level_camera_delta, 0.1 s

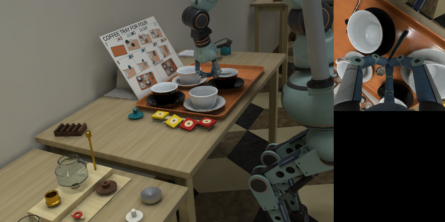R 130 453 1286, 22 94 26, -44 34 -83, 3, tips 0 -12 133, 6 4 133, -8 4 133. Base. Camera 1305, -4 41 91, 99 11 0

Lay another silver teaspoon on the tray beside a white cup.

R500536492498497499498t500502498i497498498m503498498 B500500500
